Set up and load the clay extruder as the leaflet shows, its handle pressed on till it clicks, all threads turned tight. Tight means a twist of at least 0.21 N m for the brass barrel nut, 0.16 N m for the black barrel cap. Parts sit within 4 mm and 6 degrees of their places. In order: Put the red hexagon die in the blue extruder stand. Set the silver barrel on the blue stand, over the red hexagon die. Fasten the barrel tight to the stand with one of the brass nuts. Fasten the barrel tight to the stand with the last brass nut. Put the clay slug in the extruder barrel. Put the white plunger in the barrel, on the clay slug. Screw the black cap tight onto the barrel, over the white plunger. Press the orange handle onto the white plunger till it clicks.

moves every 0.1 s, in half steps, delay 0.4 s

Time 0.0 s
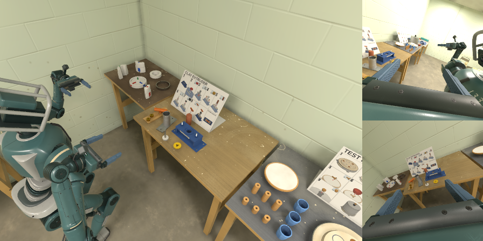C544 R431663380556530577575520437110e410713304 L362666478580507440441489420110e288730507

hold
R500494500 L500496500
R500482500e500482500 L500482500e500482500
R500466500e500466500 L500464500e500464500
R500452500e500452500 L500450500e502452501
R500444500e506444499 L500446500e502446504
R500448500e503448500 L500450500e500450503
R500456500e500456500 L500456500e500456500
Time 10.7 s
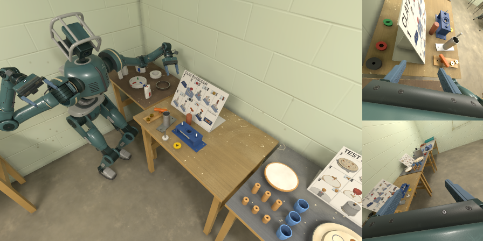C544 R346644435586530458452520415110e267694442 L492704588527575440421482441081e420706644

L583570519509476494500e530516463
L569558504508482496500e531516458
L550540493505488496500
L535524486502494497500
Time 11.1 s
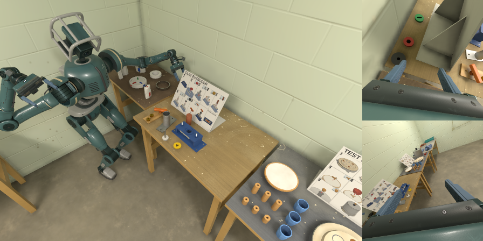C544 R346644435586530458452520415110e267694442 L507720599540581457435491424081e421707643

L520512487
L508504493
hold
L500498500500498500500
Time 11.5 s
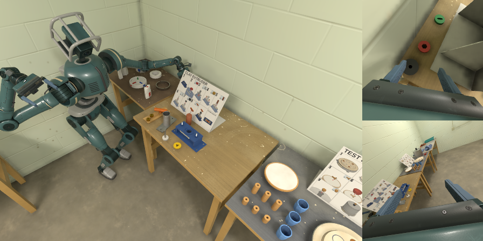C544 R346644435586530458452520415110e267693442 L524734602548582470448499414081e427710635

hold
hold
L512512491
L525524483
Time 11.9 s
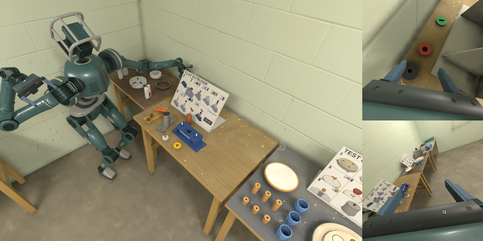C544 R346644435586530458452520415110e267694442 L526736601549582471449500414081e429711633

L535534476
L540536473
L543540472
L543542472500500500484
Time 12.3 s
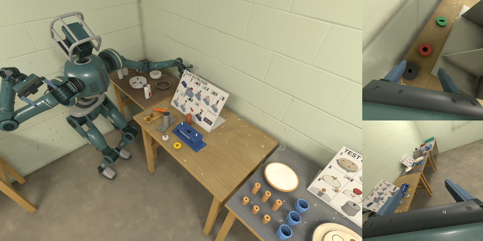C544 R346644435586530458452520415110e267694442 L527736601549582471450500414081e429711632

L542540474
L539538474
L530534480
L520528487
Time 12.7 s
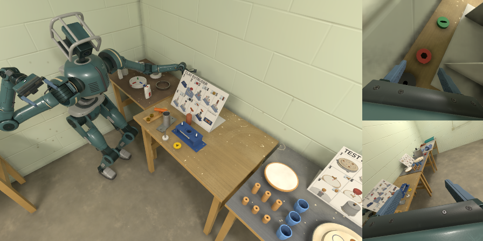C544 R346644435586530458452520415110e267694442 L535744595549582471450500414081e435712623

L511514496
hold
hold
hold
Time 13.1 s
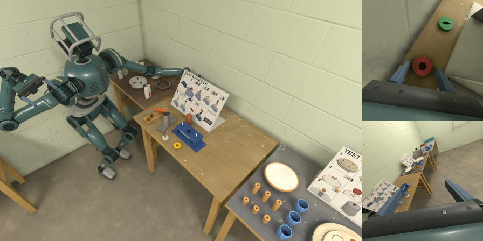C544 R346644435586530458452520415110e267694442 L543752590549582471449500414065e441710613

L500500500500500500482
hold
hold
hold
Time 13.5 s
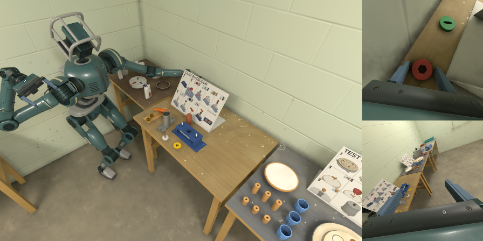C544 R346644435586530458452520415110e267694442 L544754589549582471449500414065e442709611

hold
hold
L500500500500500500494
hold
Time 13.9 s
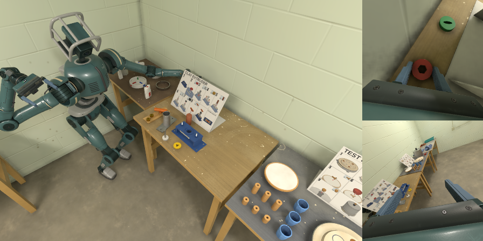C544 R346644435586530458452520415110e267694442 L544754589549582471449500414051e442709611

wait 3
L487486508
L471470519
L453450530
L442438534e456514569
L437428535
L439418535
L457404525
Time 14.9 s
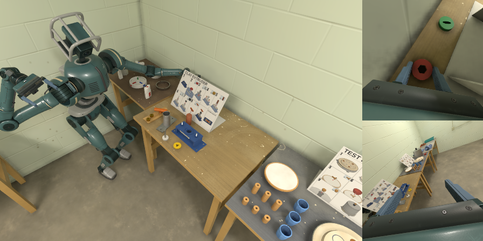C544 R346644435586530458452520415110e267694442 L543752590549582471450500414051e440711615

L478396513
L492390504
L497388500
L500388500e531456485
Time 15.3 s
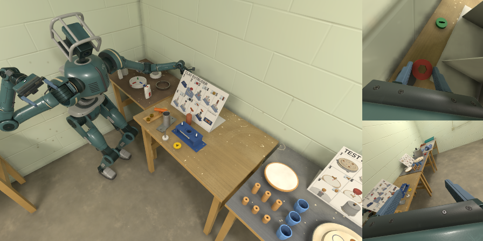C544 R346644435586530458452520415110e267693442 L529737598550582471450500414051e431711630

L500388500e533456479
L500390500e532452477
L500392500
L500400500
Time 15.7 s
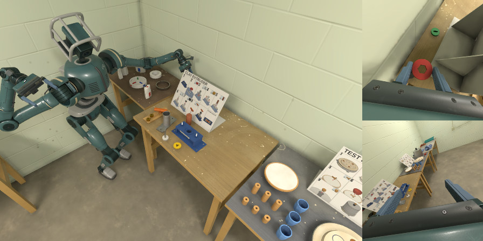C544 R346644435586530458452520415110e267693442 L526714600549582471449500414051e434702633

L500410500498500499500
L500432500
L500454500
L500476500
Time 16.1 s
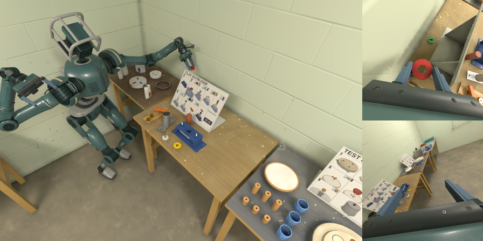C544 R346644435586530458452520415110e267693442 L526691600549582471449500414051e441692628

hold
hold
hold
hold
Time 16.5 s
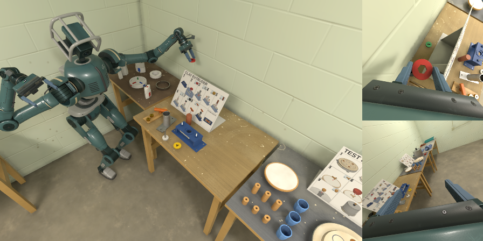C544 R346644435586530458452520415110e267694442 L526676600549582471449500414051e445683624

B501498501
B502496503
B503493505
B504491506
B505489507
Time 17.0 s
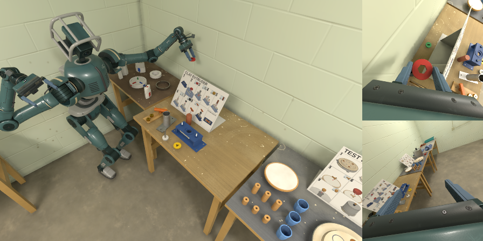C544 R346644435586530458452520415110e267694442 L526675600550582471449500414051e445682624

B506487508
B507485510
B508483511
B509481513
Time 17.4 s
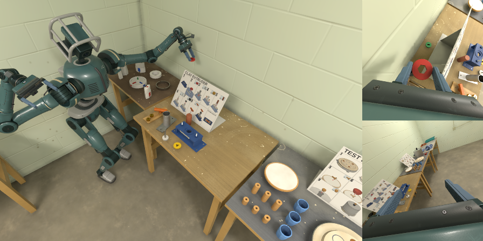C544 R347644432587530460453520414110e268694439 L525675599550582472451500413051e444682623

B510479514
B510477516
B511476516
B512474518
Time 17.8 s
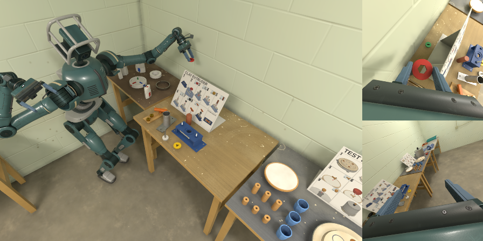C544 R351644425588530462456520413110e271694430 L524675597551582473453500412051e442682619

B514472519
B515470520
B515469521
B515467522
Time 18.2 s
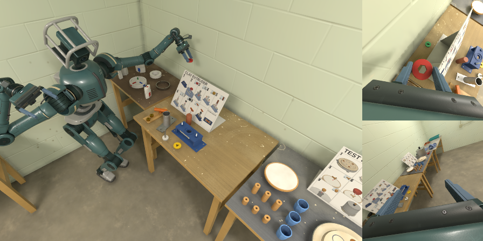C544 R355644416589530466459520411110e276693417 L521675595552582475457500410051e439682613

B516466523
B517465523
B518464524
B518462525
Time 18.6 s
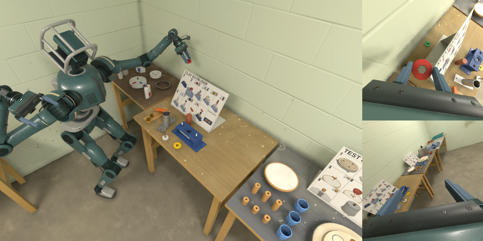C544 R364644402591530472465520409110e284693400 L518675592553582479463500407051e435682605

B518461526
B519461527
B519460527
B520460527
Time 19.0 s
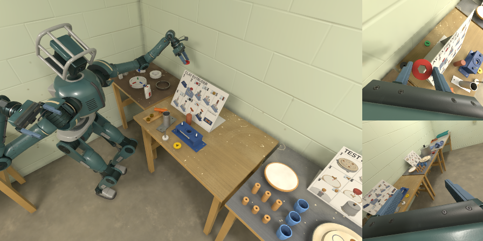C544 R374644387593530478471520406110e294693380 L515675587555582482469500405051e431682595

B520459528
B520458528
B520458528
B520458528
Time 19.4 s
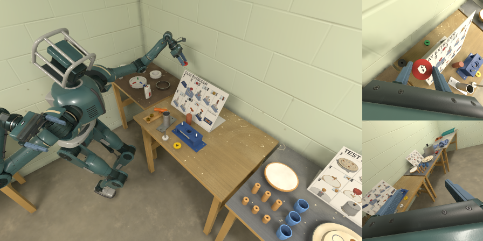C544 R387644372594530485479520404110e307693359 L511675582556582486477500403051e427682583

B520458529
B520458529
B521458528
B520459527
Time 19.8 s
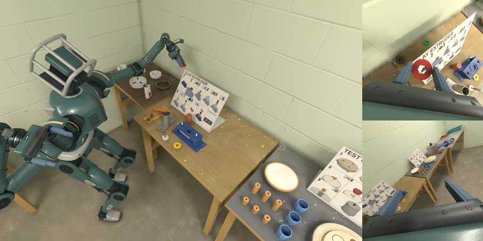C544 R401644357595530493487520403110e323693337 L508675576557582491485500401051e424682571

B520459527
B520460528
B520460527
B519461527
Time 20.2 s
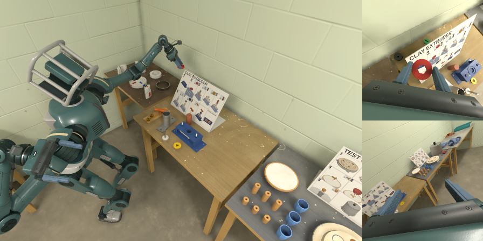C544 R415644344596530500494520402110e340693317 L505675571557582495492500400051e422682558

B518461526
L500500500 B517462525
B517464524
B517465524
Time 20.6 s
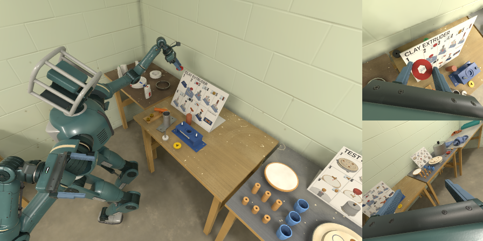C544 R433644331595530508502520402110e359693299 L503675565558582500501500400051e421682546

B517466523
B516467522
B515469521
B514471520
